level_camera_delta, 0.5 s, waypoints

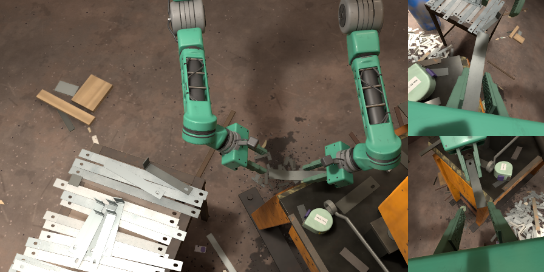R 108 1200 501, 70 71 -10, -9 -6 -99, 48. L 226 1254 480, -70 71 2, 5 3 100, 29. Base. Camera 1895, -4 90 44, 100 5 0

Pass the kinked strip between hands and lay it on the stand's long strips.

R510506497501499500500 L435480512498504501472 B500500500
